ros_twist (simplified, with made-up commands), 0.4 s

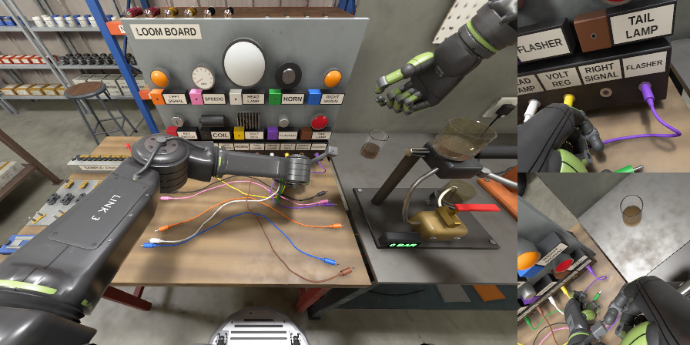R 475 -237 348, 8 81 -58, 45 -55 -71, 11, tips 18 28 106, 17 65 107, 6 44 74, -10 40 66, -21 39 60. L 549 -155 22, 12 -39 -91, -96 -28 0, 11, tips 17 -29 106, 18 -66 108, 6 -44 75, -10 -40 66, -21 -39 60. Base. Head 0 47. Camera 103 -3 529, 68 0 -73, 0 -100 0

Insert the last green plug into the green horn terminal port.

right_twist: {linear: {x: 0.000, y: 0.000, z: 0.000}, angular: {x: 0.00, y: 0.00, z: 0.00}}
right_gripper: {position: 0.011}
right_thumb: {thumb_x: 0.000, thumb_y: 0.000, thumb_z: 0.000}
right_index: {index_x: 0.000, index_y: 0.000, index_z: 0.000}
right_middle: {middle_x: 0.000, middle_y: 0.000, middle_z: 0.000}
right_ring: {ring_x: 0.000, ring_y: 0.000, ring_z: 0.000}
right_little: {little_x: 0.000, little_y: 0.000, little_z: 0.000}
left_twist: {linear: {x: -0.006, y: -0.012, z: -0.009}, angular: {x: 0.03, y: 0.00, z: -0.08}}
left_gripper: {position: 0.011}
left_thumb: {thumb_x: 0.000, thumb_y: 0.000, thumb_z: 0.000}
left_index: {index_x: 0.000, index_y: 0.000, index_z: 0.000}
left_middle: {middle_x: 0.000, middle_y: 0.000, middle_z: 0.000}
left_ring: {ring_x: 0.000, ring_y: 0.000, ring_z: 0.000}
left_little: {little_x: 0.000, little_y: 0.000, little_z: 0.000}
cmd_vel: {linear: {x: 0.000, y: 0.000}, angular: {z: 0.000}}
head: {pan: 0.00, tilt: 0.00}
